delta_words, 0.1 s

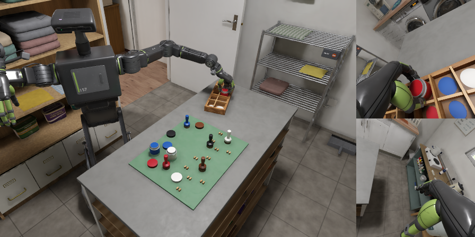R -594 527 703, 0 100 0, 34 0 -94, 96, tips 15 -12 123, 21 106 124, 4 106 125, -13 107 122, -28 104 102. L 305 837 1352, 1 100 0, -99 1 15, 43, tips 15 -16 124, 24 -74 125, 6 -74 125, -10 -43 56, -22 -42 51. Base. Camera 908, 0 62 78, 100 0 0

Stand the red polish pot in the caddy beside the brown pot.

R left 1 tipaway 0 L down 6 tipaway 0 close 15t503465490i498518496m500519494r500500500l501501500 B500500500
